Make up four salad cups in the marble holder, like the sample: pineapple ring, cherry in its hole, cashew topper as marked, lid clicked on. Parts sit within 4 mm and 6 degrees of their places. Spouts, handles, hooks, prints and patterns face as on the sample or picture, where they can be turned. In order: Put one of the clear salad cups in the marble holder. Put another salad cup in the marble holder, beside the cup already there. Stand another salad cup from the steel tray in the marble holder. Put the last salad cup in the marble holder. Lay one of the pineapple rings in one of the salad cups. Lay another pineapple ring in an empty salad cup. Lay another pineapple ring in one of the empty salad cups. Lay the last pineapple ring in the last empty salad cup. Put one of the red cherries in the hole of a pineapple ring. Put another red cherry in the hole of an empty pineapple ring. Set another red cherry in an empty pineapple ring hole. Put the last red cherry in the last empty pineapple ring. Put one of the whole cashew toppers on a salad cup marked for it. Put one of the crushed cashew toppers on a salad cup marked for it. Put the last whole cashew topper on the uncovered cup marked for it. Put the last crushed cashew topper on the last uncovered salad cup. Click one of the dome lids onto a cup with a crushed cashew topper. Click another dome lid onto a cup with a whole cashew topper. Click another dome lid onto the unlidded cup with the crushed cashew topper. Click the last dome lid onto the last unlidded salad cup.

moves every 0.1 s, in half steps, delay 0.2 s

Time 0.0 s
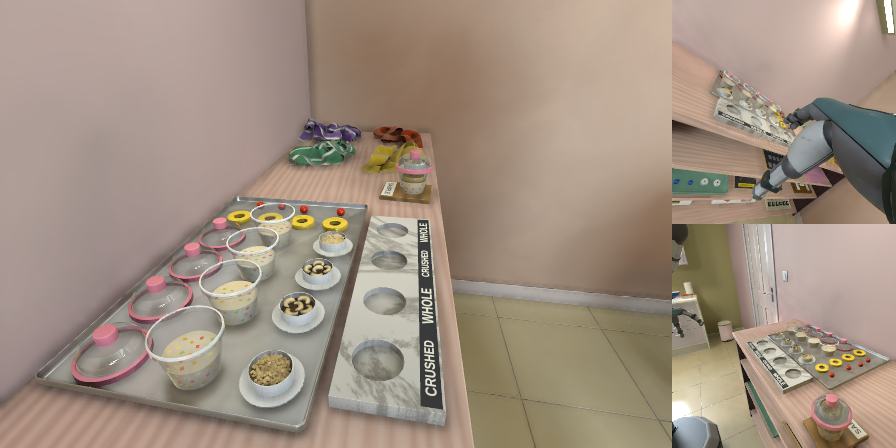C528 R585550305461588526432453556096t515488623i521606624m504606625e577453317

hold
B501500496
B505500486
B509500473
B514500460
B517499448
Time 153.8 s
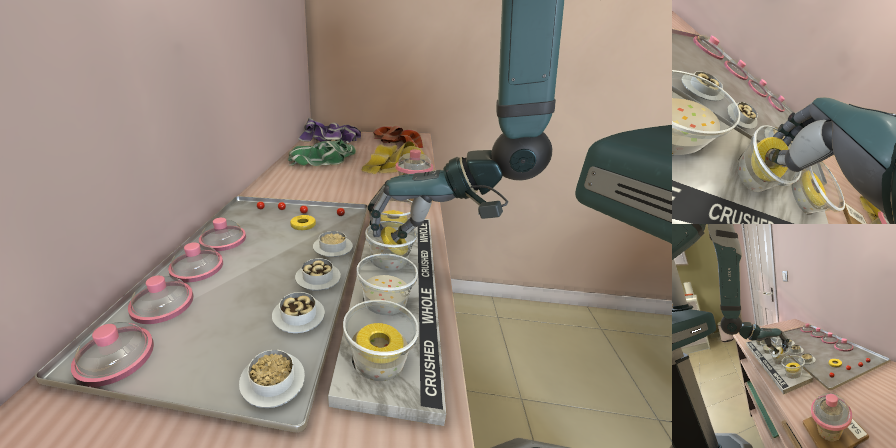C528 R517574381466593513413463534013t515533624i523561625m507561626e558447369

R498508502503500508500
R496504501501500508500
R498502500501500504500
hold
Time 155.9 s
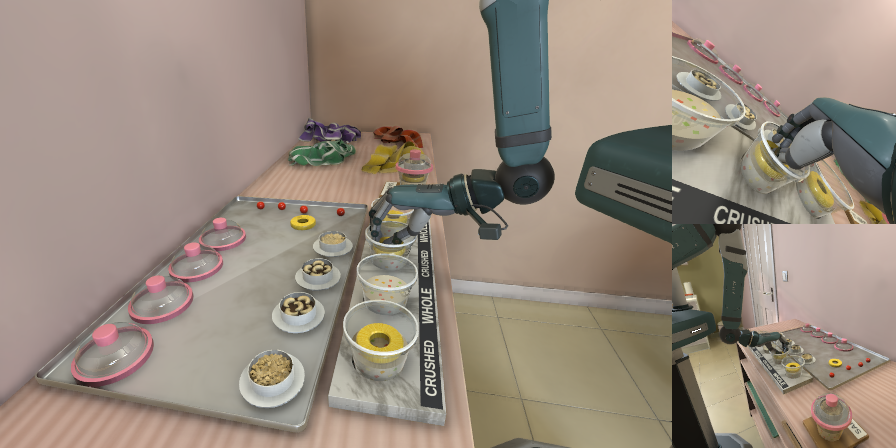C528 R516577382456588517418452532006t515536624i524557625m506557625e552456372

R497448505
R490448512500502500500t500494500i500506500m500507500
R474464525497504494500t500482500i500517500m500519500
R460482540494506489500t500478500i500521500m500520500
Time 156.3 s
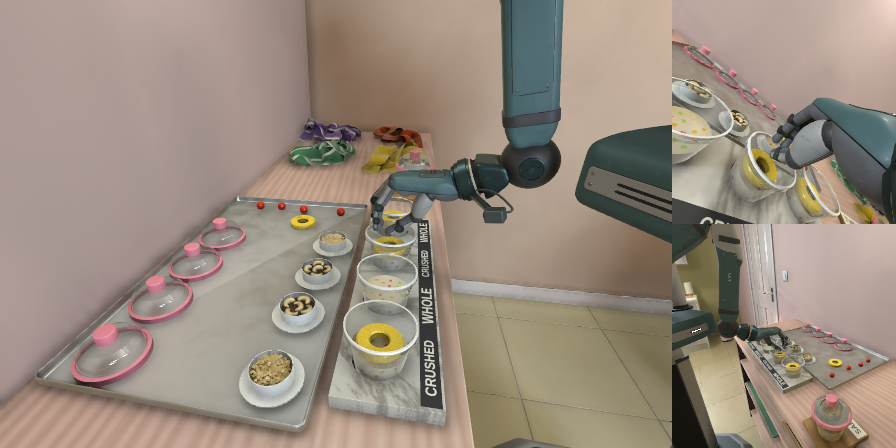C528 R516568382456588518418452532007t515536624i524558625m506557625e559446369

R452494549493506483500i500516500m500515500
R450500552492506479500
R449504552492506481500
R447508556491506481500
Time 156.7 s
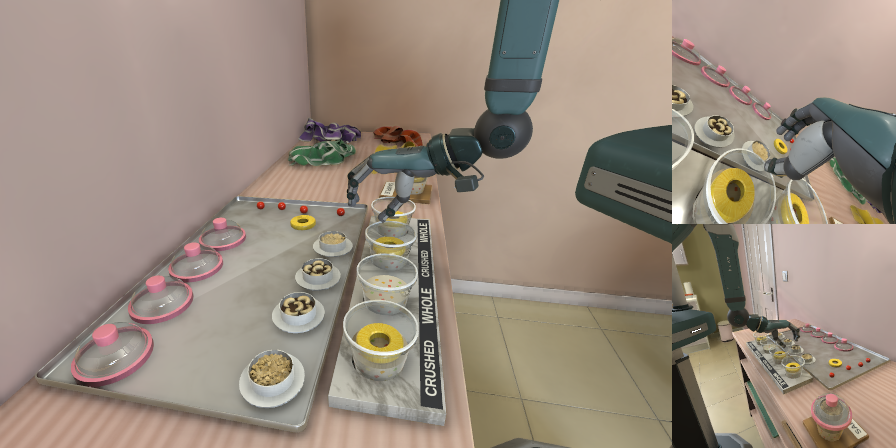C528 R507565391465593515415462537049t515515624i524579626m506579625e566440370

R446510559491506481500
R446508559491506483500
R446508561493506483500
R446510559491504481500
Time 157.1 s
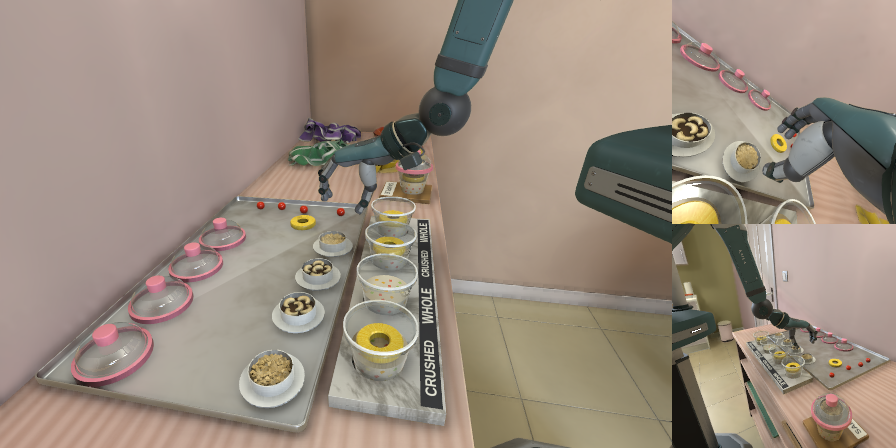C528 R496567403480597510413477544052t515513624i524580625m506580625e565442373

R451510554491504481500
R456508547491504481500
R459512544491504481500
R461520544491504483500
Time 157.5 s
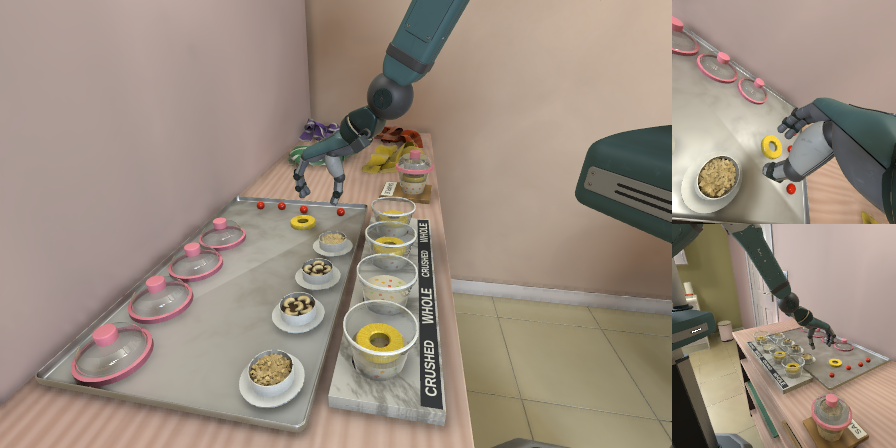C528 R485569415494600503412493548052t515513624i524580625m506580625e561449378

R463540541
R468556536500502498500
R480550522
R493534507
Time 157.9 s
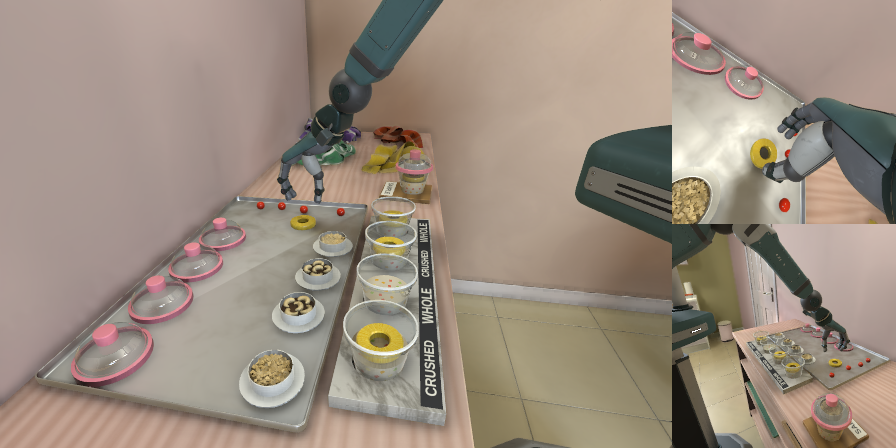C528 R476576424504600498413505550052t515513624i524580625m506580625e555462383

R500518500
R502508500
hold
hold
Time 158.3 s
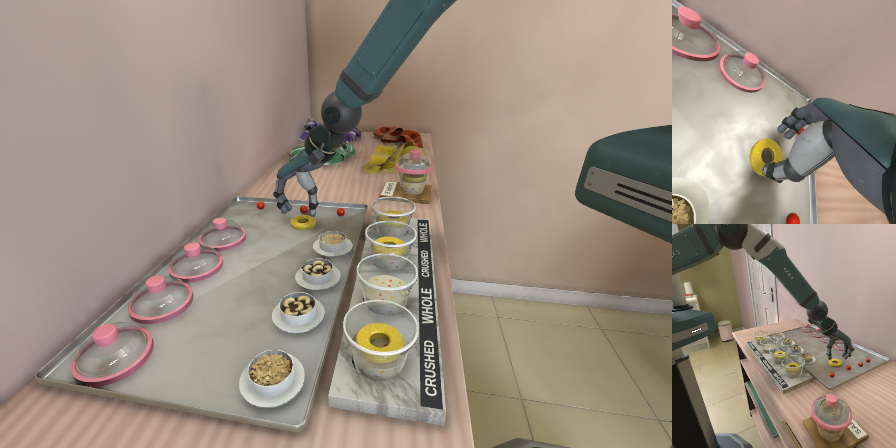C528 R475583425504600498414504550052t515513624i524580625m506580625e553466384

hold
R500506500
R500514500
R500518500
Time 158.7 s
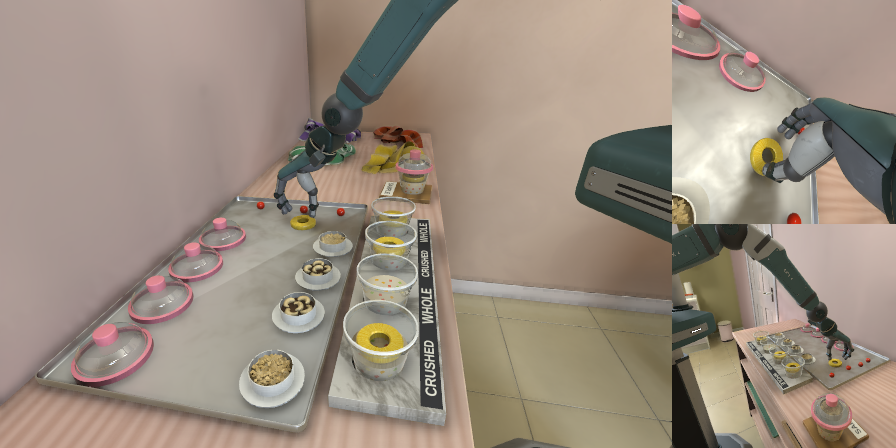C528 R475583426504600498414504550052t515513624i524580625m506580625e553467385

R500516500
R502512500
R502510500
R500508500
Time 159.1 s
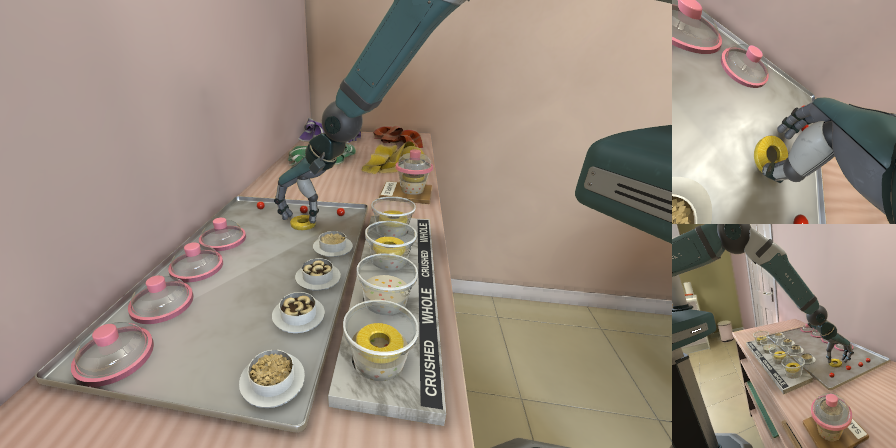C528 R475587425504600498414504550052t515513624i524580625m506580625e552469385

hold
Rt501501501
hold
hold
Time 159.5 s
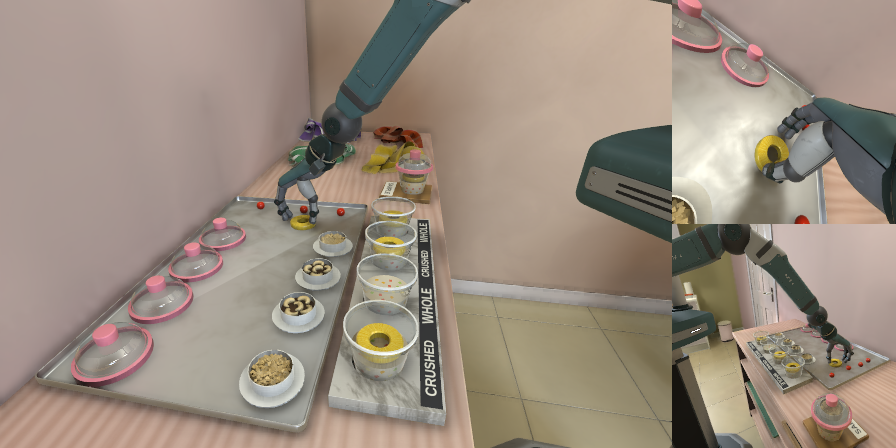C528 R475587426504600498414505550053t515512625i524580625m506580625e552469385

R504508499
R506508497
R506508497t501501500
R506508497
R506506497
R504506497
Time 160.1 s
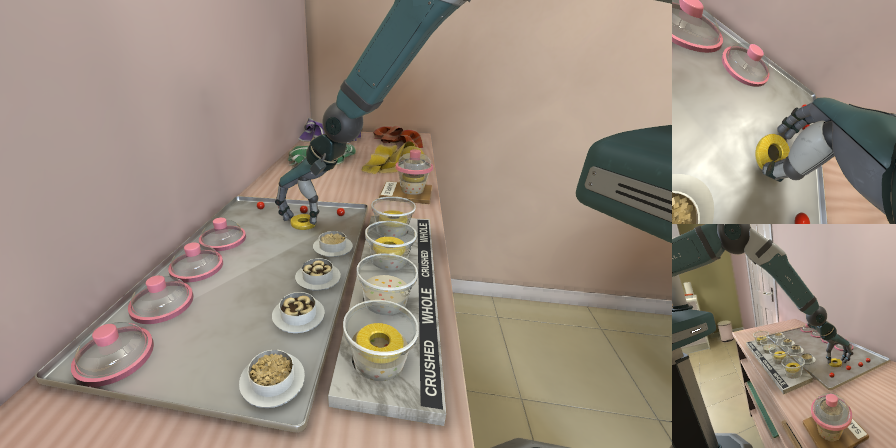C528 R475587425504600498414505550052t515513625i524580625m506580625e552469385

hold
hold
Rt502502500
R502504500t501501500i500499500
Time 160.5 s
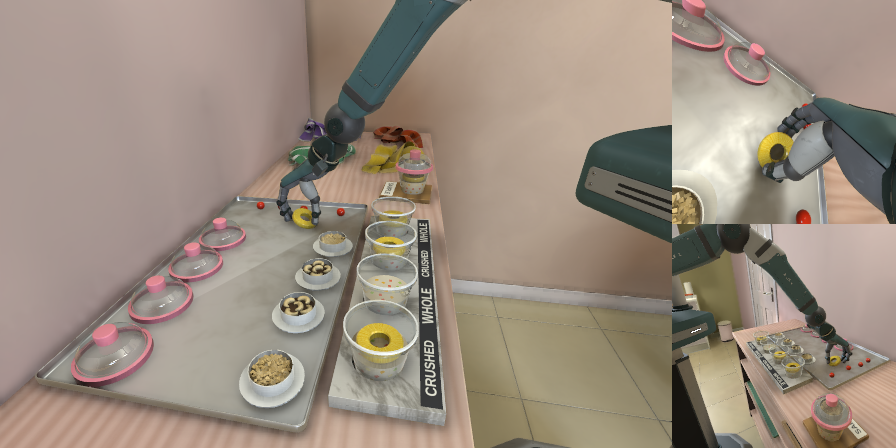C528 R476587425504600498414505550053t515512625i524580625m506580625e552468385

R504504499t501505500i500497500m500498500
R506504497500500500500t501506500m500497500
R506504497500500498500t501507499m500497499
R504504497498500498500t501504500
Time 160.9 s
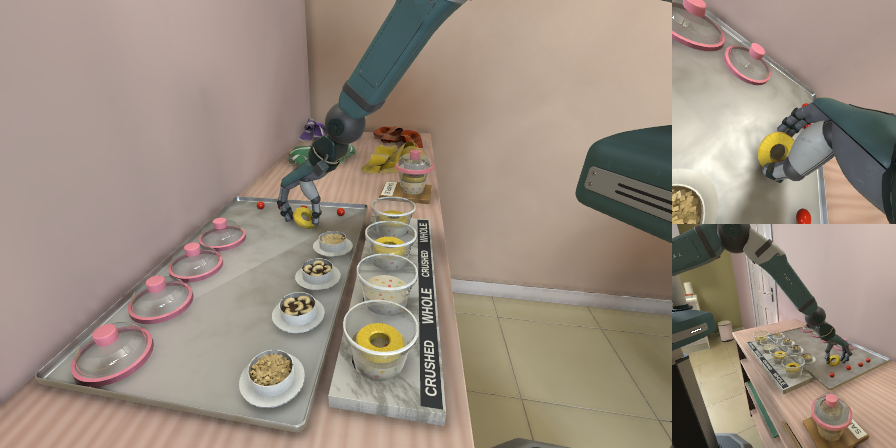C528 R476587425504600498414505550050t515513624i524578626m506579625e552468385

R502504498498500498500t501503500
R502502498497500496500t501501500m500501500
R502502500497500494500t501502500m500500501
R500500500497500492500t500504500i500497500m500497501
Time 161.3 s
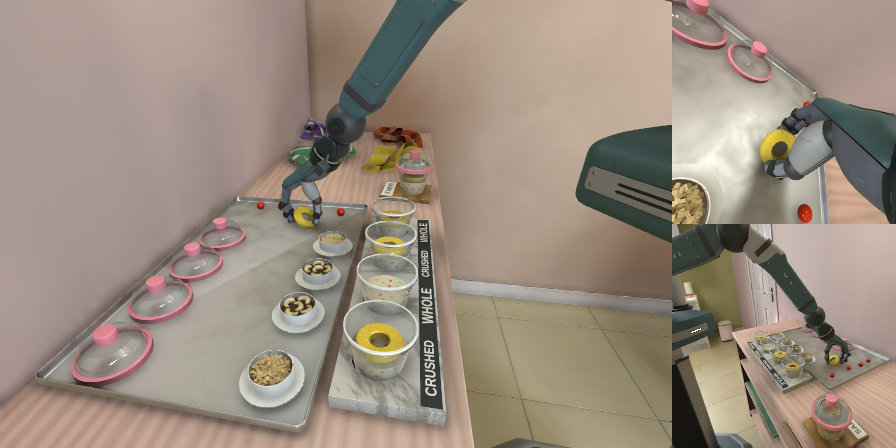C528 R477587424506600496414507550045t515517624i524577626m506577624e552468385

R500496502495500493500t500505500i500496500m500496500
R498496502494500491500t500505499i500495499m500496499
R498496502495500493500t500505499i500496499m500496499
R496496501497500494500t500504500i500496500
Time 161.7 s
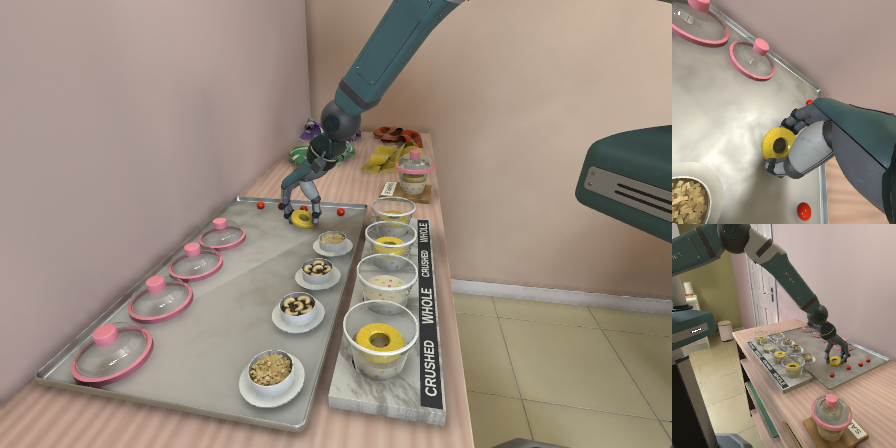C528 R477587424512599493414513550038t515521624i524574625m506574625e552469385

R498498500497500496500t500501501m500497501
Rt500502501i500497501m500497501
Rt500503500i500496500m500496500
Rt500501500i500499500m501500500
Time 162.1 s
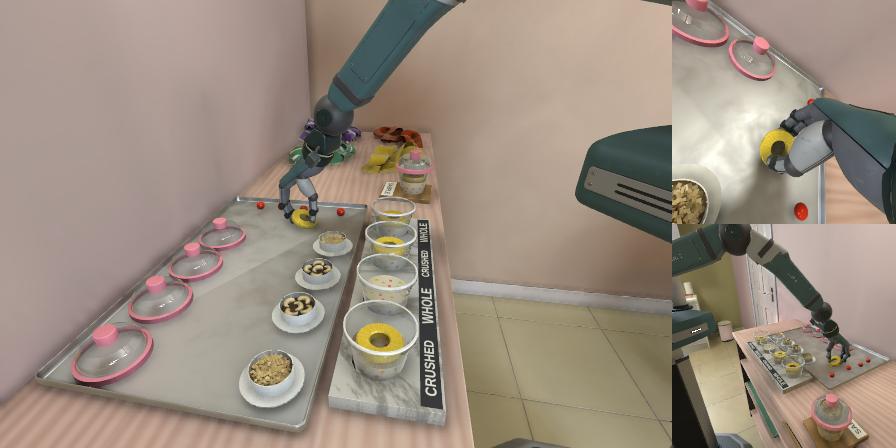C528 R477587424516598491415518550030t515525624i524570625m506570625e552470385

Rt500504499i500499499m500500499
R500498502500500498500m500500499
R498494502497500496500t500506499i500497500m500497500
R496492503
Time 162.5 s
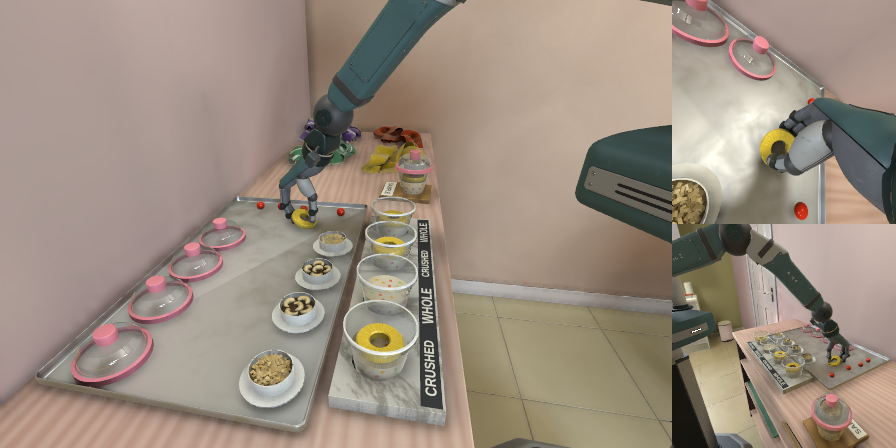C528 R477587424516598491415518549026t516527624i524568625m506568625e552470385

R494494503m500498500
Rt500503499i499497499m500498499
Rm500498499
Rt500501500i500499500m500499500
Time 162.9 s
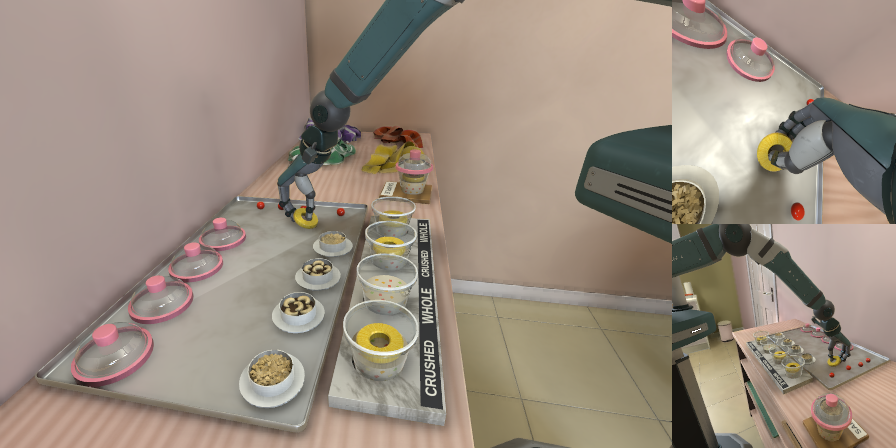C528 R476585425517598490415520549019t516532623i524565625m506566625e552470385

Rt499499502i501493501m500492501
Ri501497501
Rt500501501i500495500m500496501
R500498500t500504500i500497500m500498500
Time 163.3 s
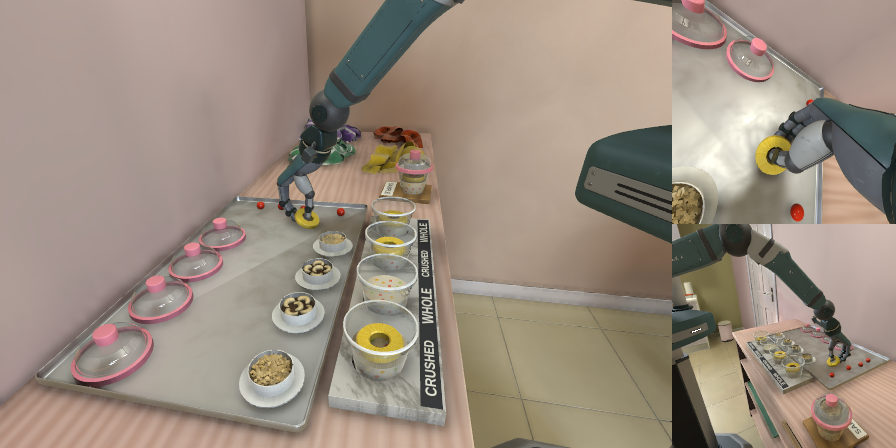C528 R476585425517598490415520549013t515533624i524561626m506561625e552470385

Rt500504499i499497499
Rt500506498i499496499m500497499
hold
Rt500504499m500497499
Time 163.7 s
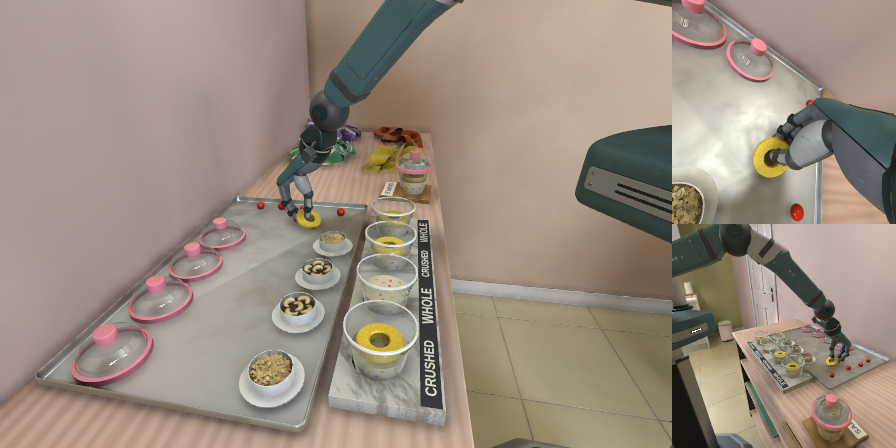C528 R476585425517598490415520549006t515536624i524557625m506557625e552470385

hold
Ri500499500
Rt500502500i500498500
Rm500499500
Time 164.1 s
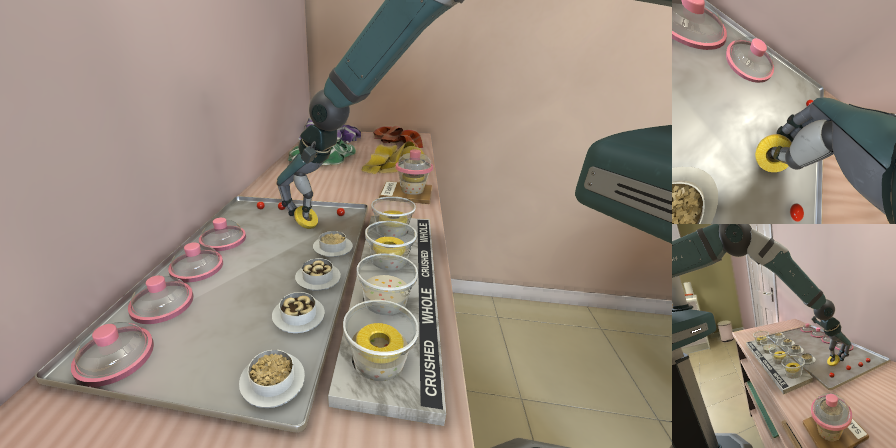C528 R476585425517598490415520549000t515539623i523555625m506555624e552470385

hold
R502496500503500506500m500498500
R502492500506500511500t500501500m500499500
R504488499506500511500t501500500
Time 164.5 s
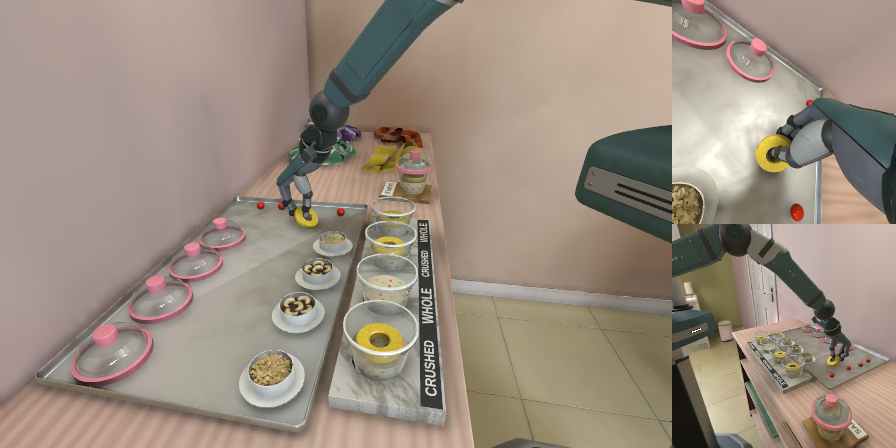C528 R476585425517598490415520550000t515539623i523554625m506554625e552470385

R504486499506500509500
R502484500506500511500
R502482498506500513500t500499500i501500500
R502480498508500513500
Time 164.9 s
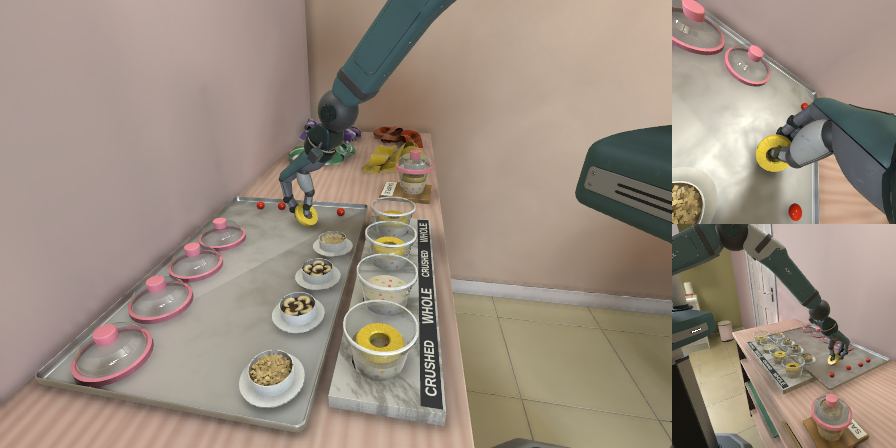C528 R476582425509599495414510550000t516539624i523554625m506554625e554465384

R502480500508500513500
R502480500506500511500i500502500m500503500
R502480498506500511500
R502484498506500509500
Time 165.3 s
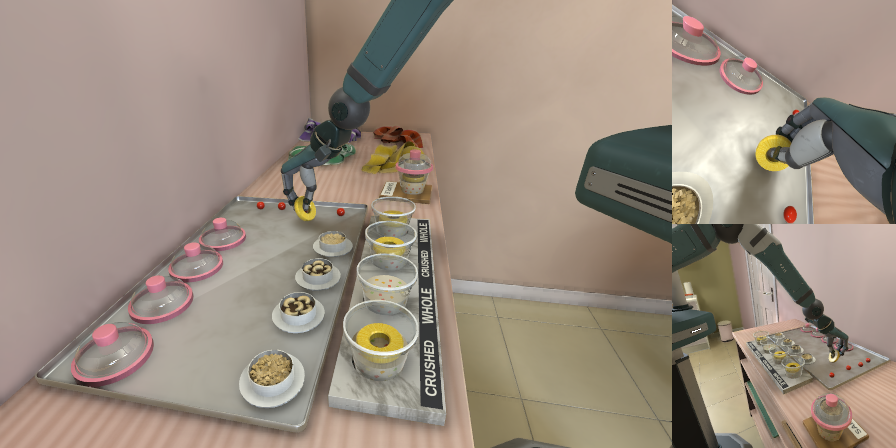C528 R476578425499600501414499550001t515537624i524554625m506554625e555460383

R502488500505500507500t500501500m500499500
R502494500t500505499i499498499m500498499
R500496500500500502500m500497499
R500498500
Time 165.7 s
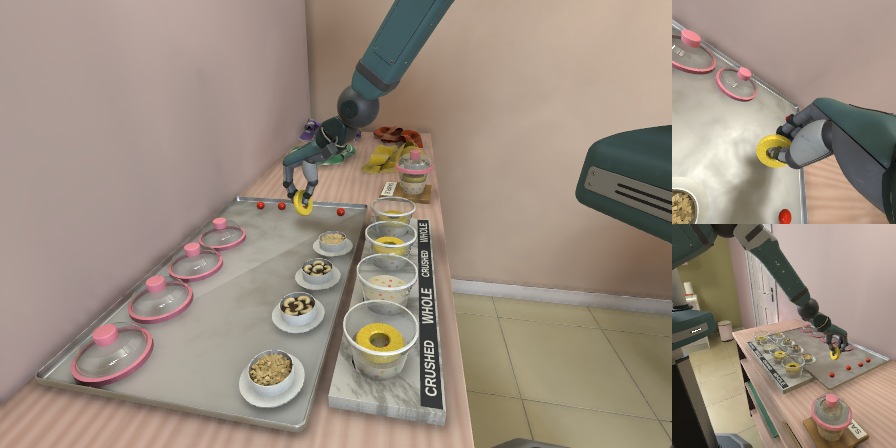C528 R477575425492600504414491550003t515538624i524556625m506556625e557458382

Ri500497500m500497500
Rt501500500i500498500m500498500
Rt500499500i500499500m500499500
Rt500498500 B499500500
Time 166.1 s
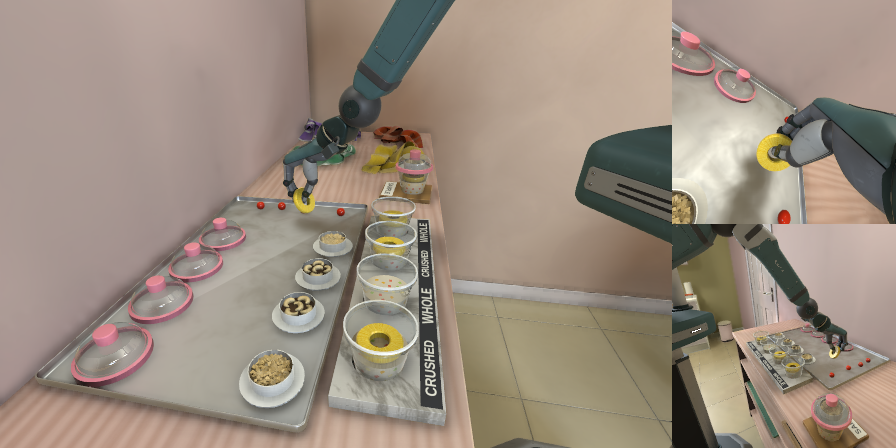C528 R476575424492600505414491550000t515541623i524554625m507553624e557458382

Rt500498501m500501501 B490500500
Ri500503501m500503501 B476500500
B466500499
Rm500502500 B466500499
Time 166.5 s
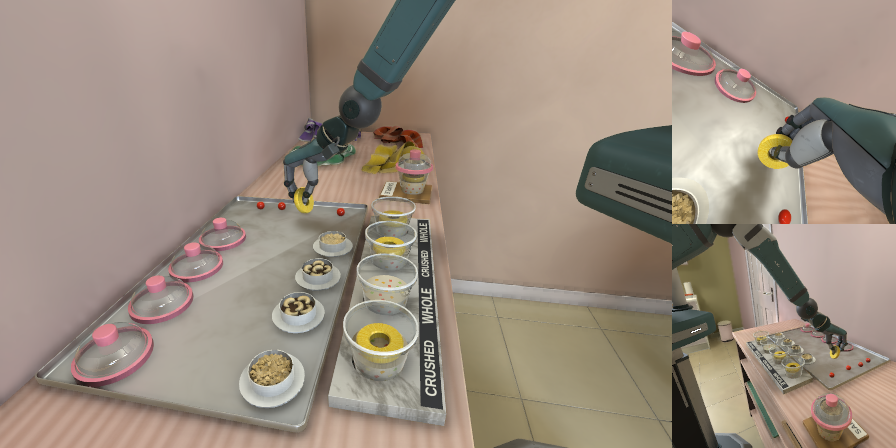C528 R477575422492600504414491550000t515539624i523553625m507553625e558458378

Rt500499500 B476500500
R499504506500500500500m500501500
hold
hold
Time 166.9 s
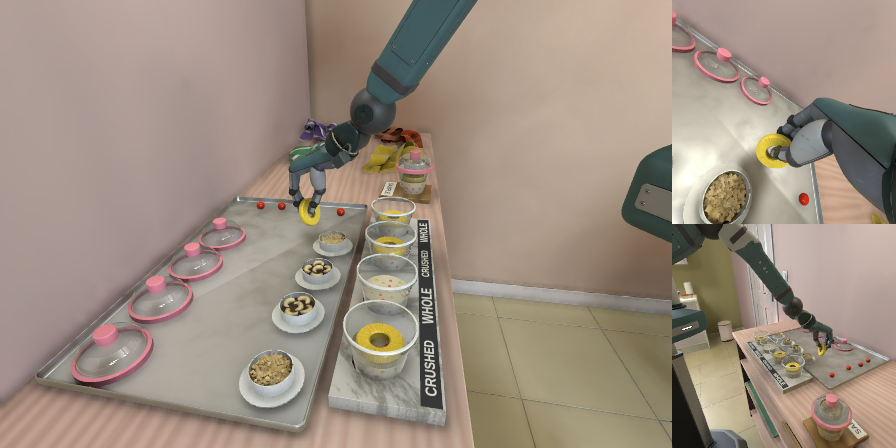C528 R481574410492600505414490550003t515538624i523556626m507556625e561458368

hold
R501496496
hold
hold
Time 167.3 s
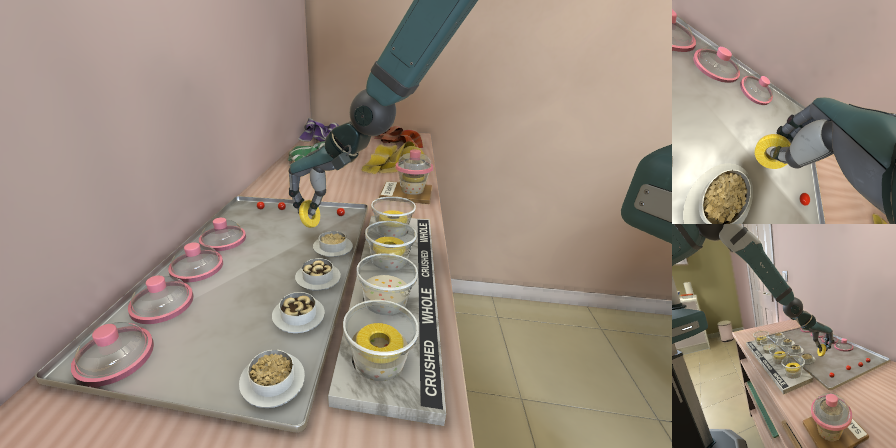C528 R481575410492600505414490550004t515537624i523556626m507556625e561458368

hold
hold
R504480497
R508460488500498500500
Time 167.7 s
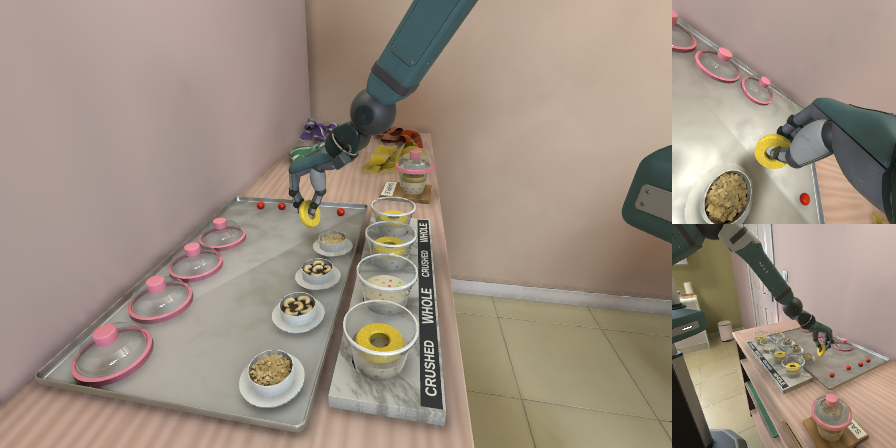C528 R481575410492600505414490550004t515537624i523556626m507556625e561458368

R520450464500496500500
R536450441500494500500
R545462425500492502500
R551480413500490502500
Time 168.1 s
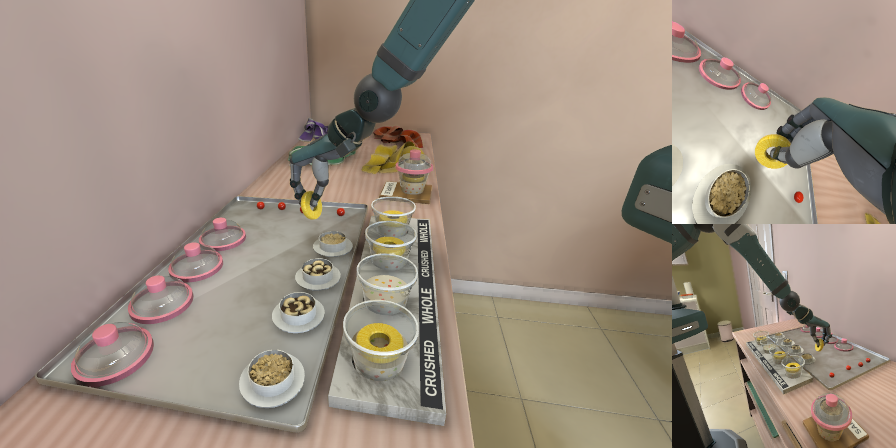C528 R484566405491600505413490548004t515537624i524556626m507557625e566447363

R553490409500488502500
R552490407500488502500
R554490407500486502500
R554492407500486502500
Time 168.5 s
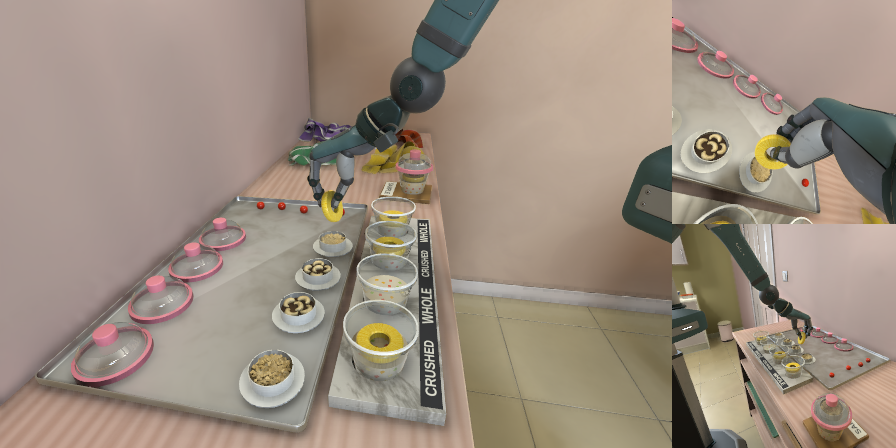C528 R495562386489599505410488541004t515537624i524556626m507557625e572437354

R552494405500484502500
R551494409500484502500
R544500421500486500500
R537510434498488500500
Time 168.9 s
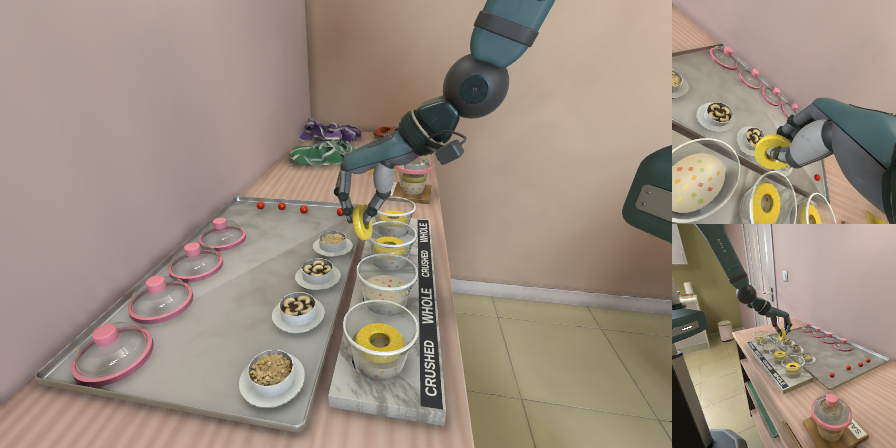C528 R507560366486599505406485531004t515537624i524556626m507557625e577431346

R526528453498492500500
R517544470500494500500
R507548484
R503544493
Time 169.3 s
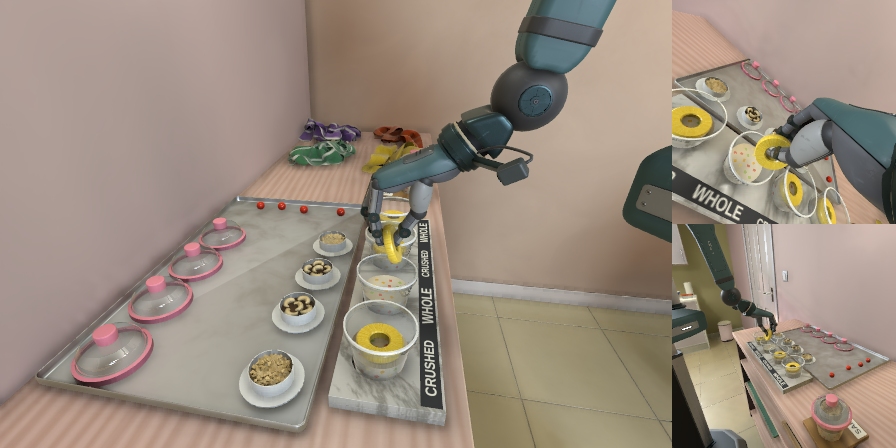C528 R515564354485599504404485523004t515537624i524556626m507557625e574433343

R502534498
R500524500
R496512499501500508500i500501500
R491504498503500518500t500498500i500502500m500502500
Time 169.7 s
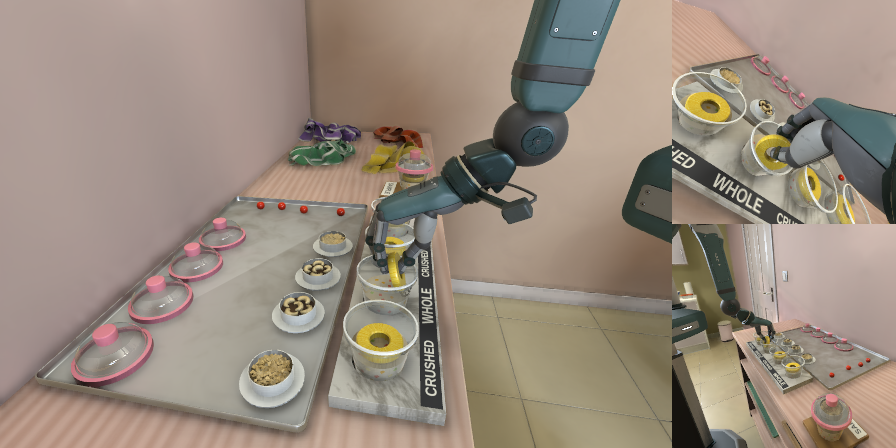C528 R515572353485599504404485522004t515537624i524556626m507557625e567439344

R494504499504500520500i500502500
R494504501505500517500t500496500i500504500m500504500
R494502501504500513500
R494502501502500512500
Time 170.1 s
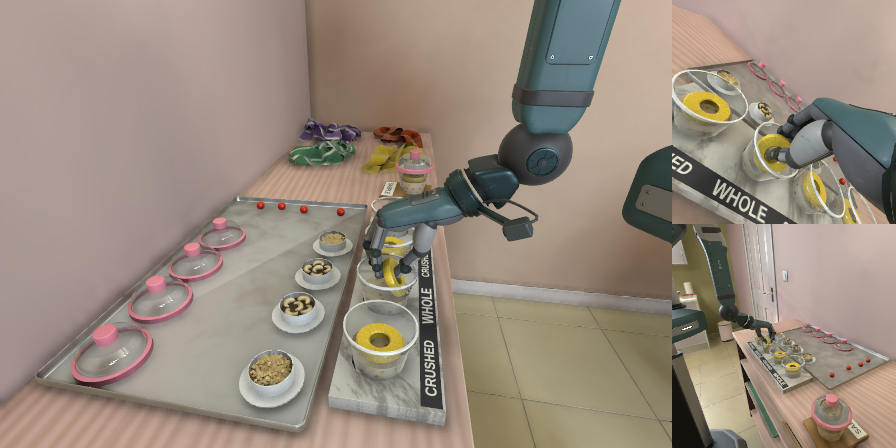C528 R513574353474596506406473522008t515536624i524558626m507558625e563443345

R494502501502500512500
R496504501502500510500t500499500
R498502500501500506500
hold
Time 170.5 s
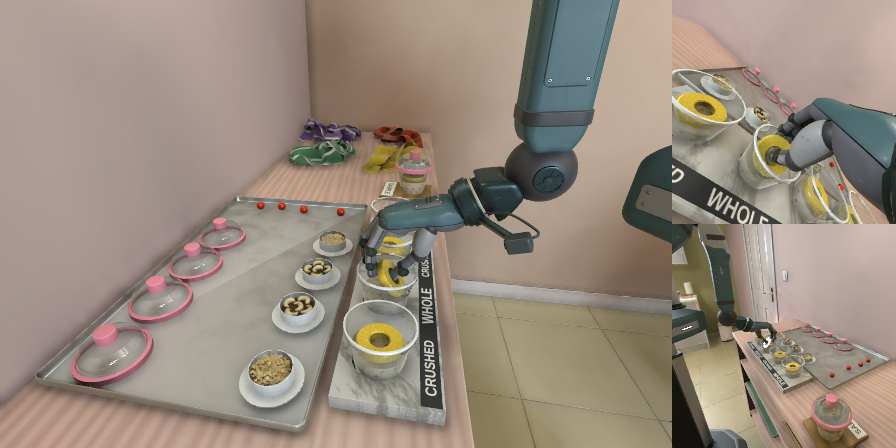C528 R512574353465593508409464521013t515533624i524561626m507561625e560447346

hold
hold
hold
R500504500501500504500
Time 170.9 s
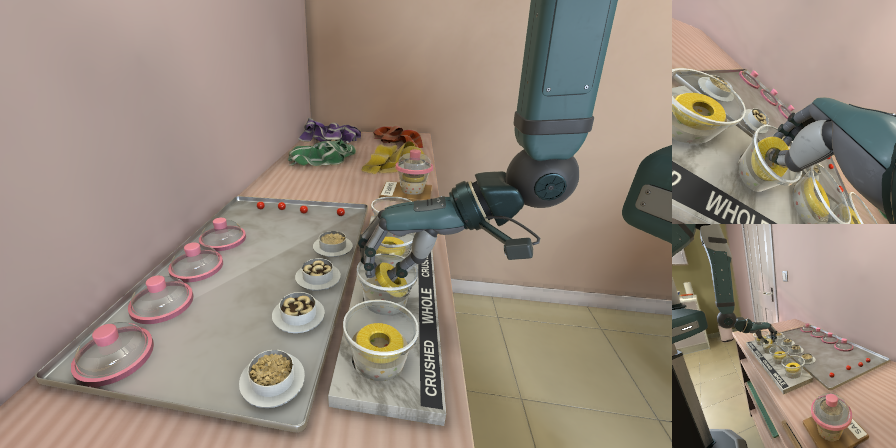C528 R511574353464593508410463521013t515532624i524561626m507561625e559448346

R498506502501500506500t500498500i500502500m500502500
R496506503501500508500
R496504501501500508500
hold
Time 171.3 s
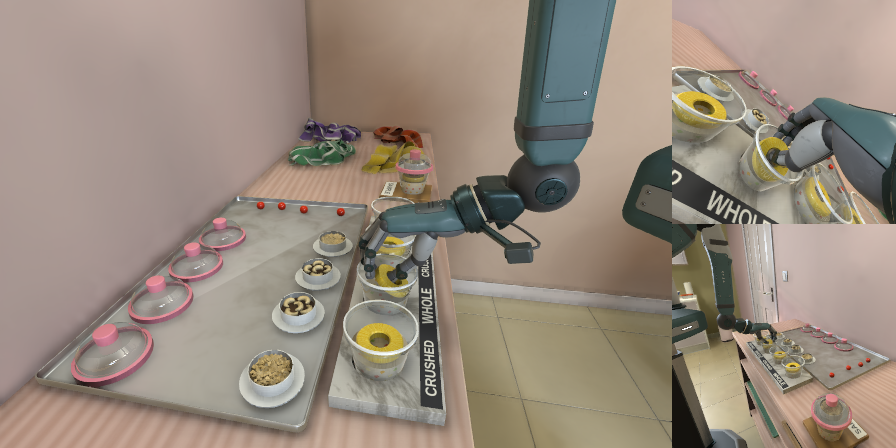C528 R511575353461592509411460521015t515531624i524562626m507562625e557450347

hold
hold
R502504500t500505500i500495500m500495500
R504506499500500498500
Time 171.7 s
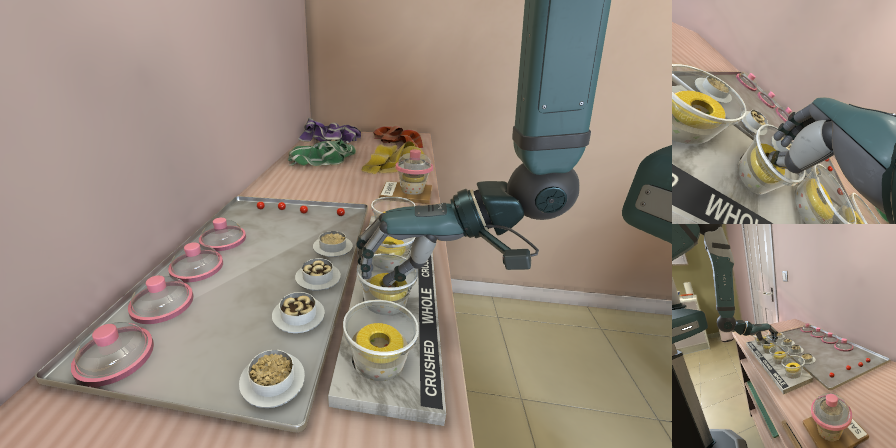C528 R511575353459591509412457521017t515531624i524563626m507563625e557452347

R506508499
R506508499t500504499i500498499m500498499
R502506500500500502500t500499500i500499500m500499500
R498502500501500506500t500503499i500498499m500498499
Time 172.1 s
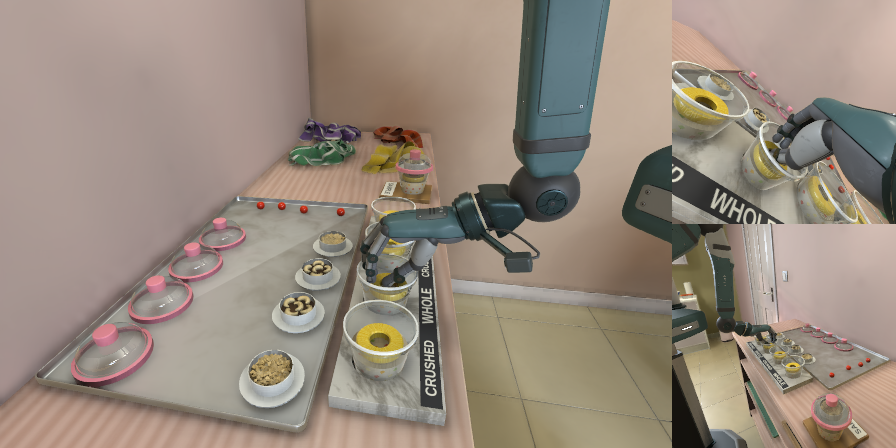C528 R512577353459591509411458521007t515536624i524558625m507558625e556453347

R496500503503500508500t501505499i500497499m500497499
R496500503503500508500
R496500503501500506500
R498500500501500504500t499496501i500502501m500503501
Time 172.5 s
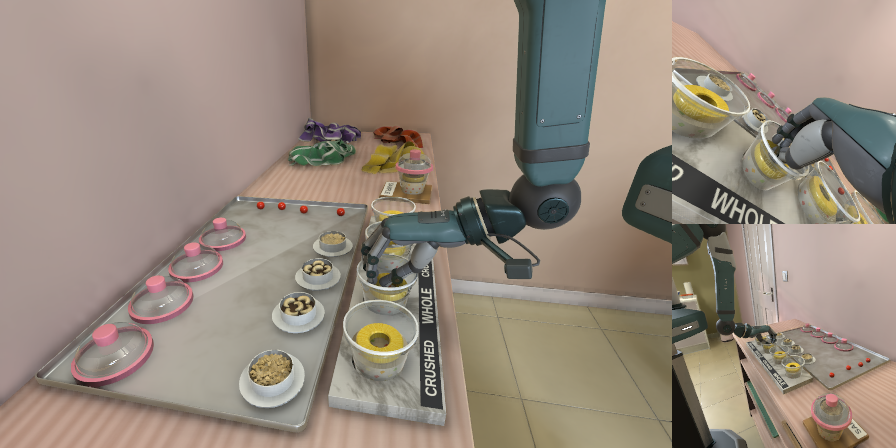C528 R511577354455589511414454520000t516540623i524555624m507555624e554456347

hold
Ri500502501
hold
hold
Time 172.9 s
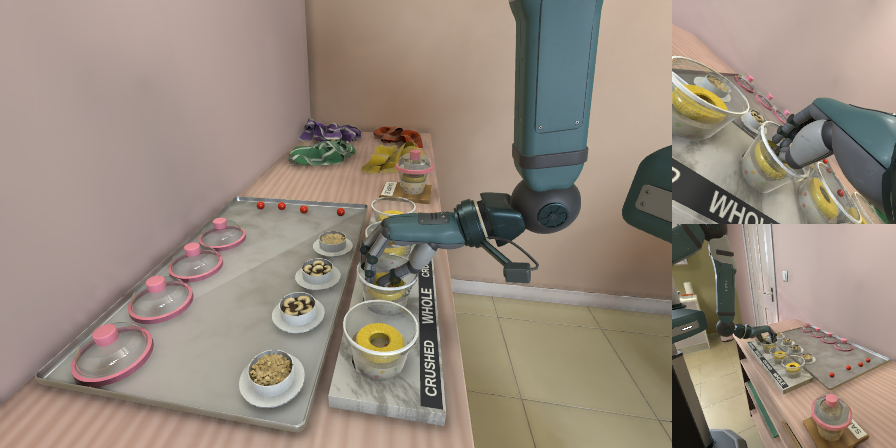C528 R510577354453588511414452519006t515536624i524557625m507558625e553457347

R502498500
R504498499
hold
hold
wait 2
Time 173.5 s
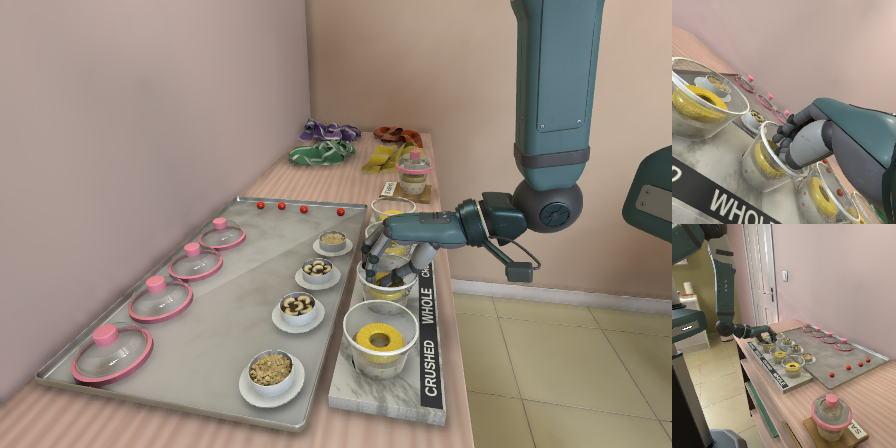C528 R511577354454588511414452519006t515536624i524557625m507558625e554456347

hold
Re492502501
hold
R500502500e486504503
Re484504503
Re482504503
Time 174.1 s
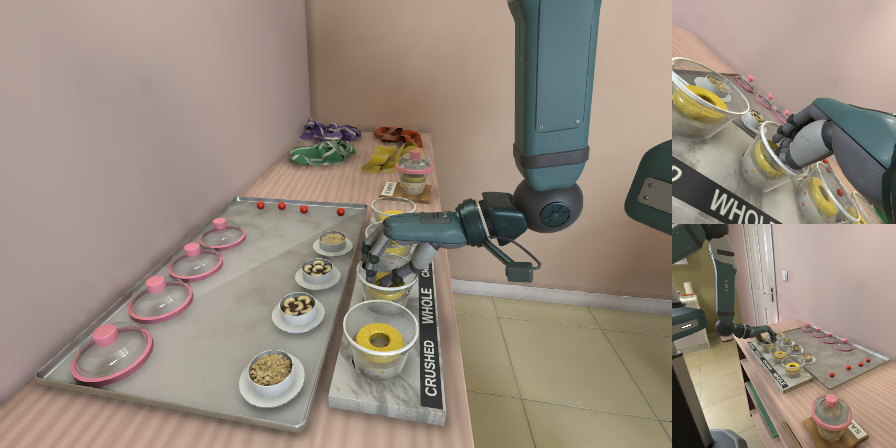C528 R511577354454588511414452520006t515536624i524557625m507558625e552457348

Re484504503
Re484504503
Re482504503
Re483504505
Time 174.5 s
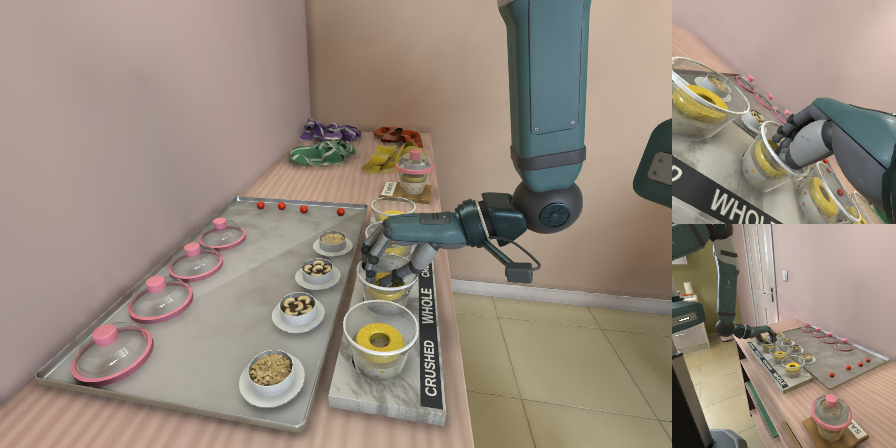C528 R511577354453588511414452519006t515536624i524557625m507558625e548457349

Re484504503
Re486504503
Re488504502
Re490504502
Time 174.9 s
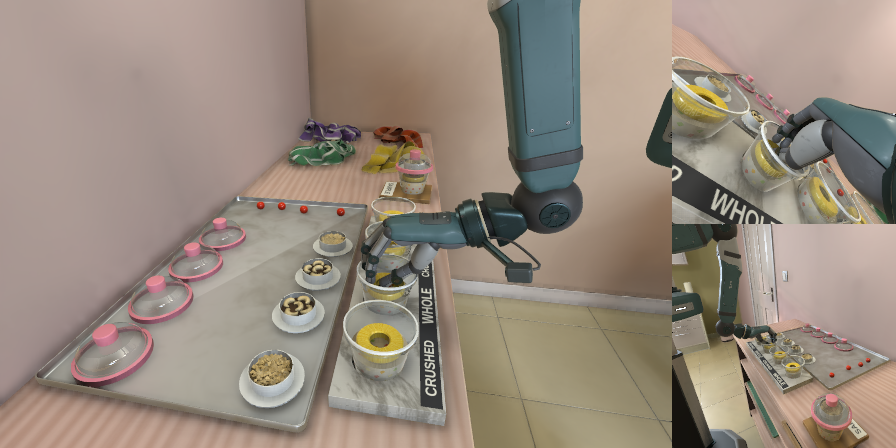C528 R511577354453588511414452519006t515536624i524557625m507558625e545458349

Re492502501
Re492502501
Re494502501
Re494500501
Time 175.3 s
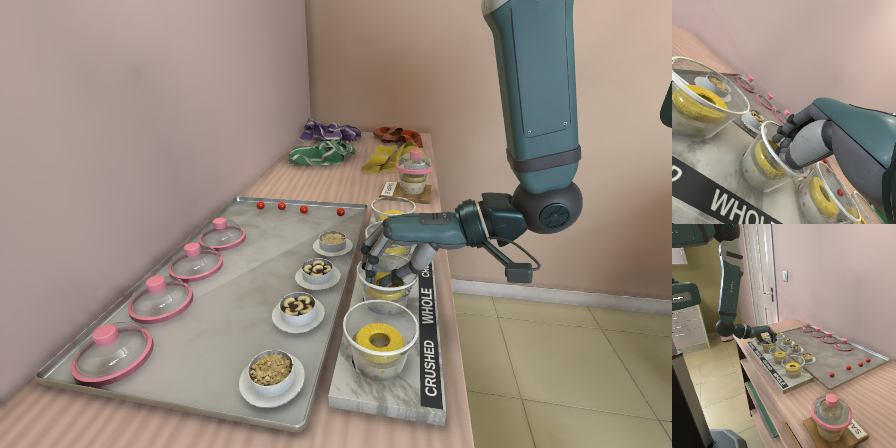C528 R511577354453588511414452519006t515536624i524557625m507558625e543458350

R500498500e496500501
Re496500503
Re498500500
Re498500502
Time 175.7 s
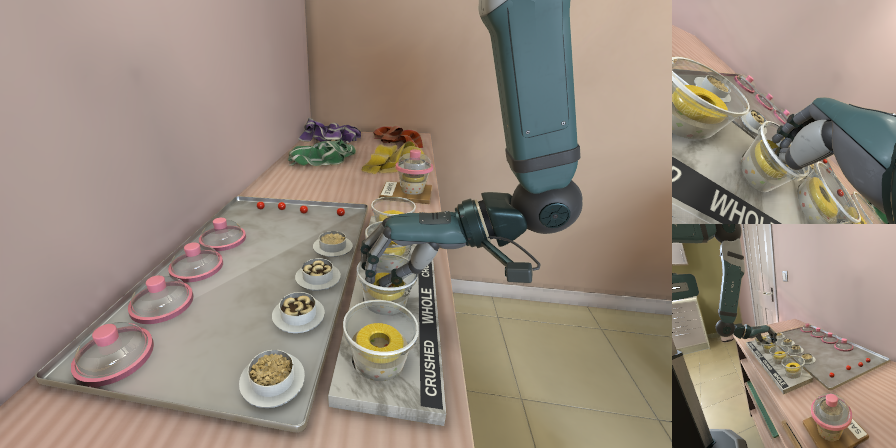C528 R511577354453588511414452519006t515536624i524557625m507558625e542458350

Re498500502
Re498500502
R500498500
hold
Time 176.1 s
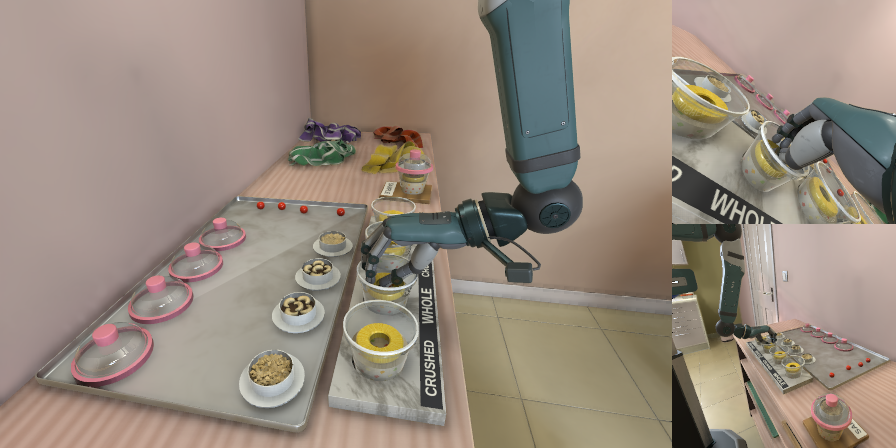C528 R511577354453588511414452519006t515536624i524557625m507558625e542458350

hold
hold
R502480500
R502460500
R502438500
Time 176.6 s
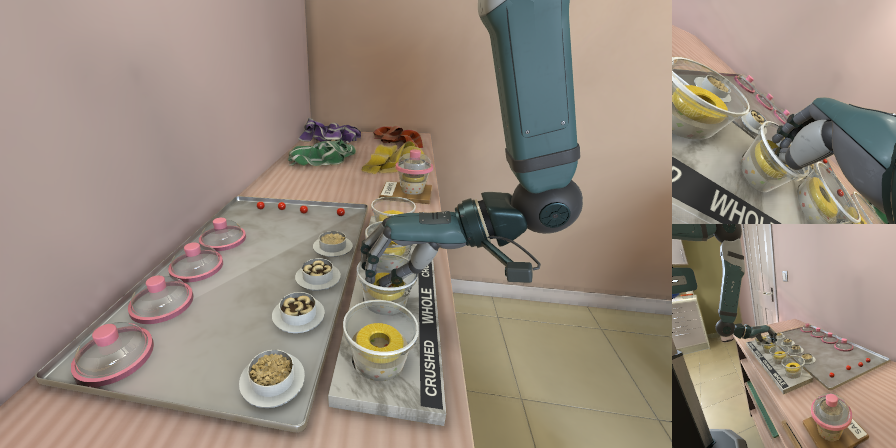C528 R511577353454588511414452519006t515536624i524557625m507558625e542456350

R502426500
R500436500
R500458500
R500478500
